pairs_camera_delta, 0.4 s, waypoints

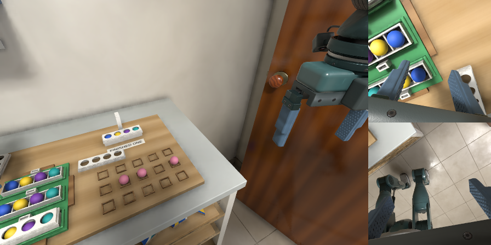R 222 22 305, 0 81 58, 99 -7 10, 110. L -478 146 420, 0 81 58, -97 -13 18, 58. Base. Camera 451, 0 -81 -58

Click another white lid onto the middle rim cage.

R: position x=+0 y=+0 z=+0 | L: position x=-66 y=-22 z=+52 rotation rx=+0.5 ry=-24.4 rz=-17.2 | base forward=+0 left=+0 turn_left=+0.0
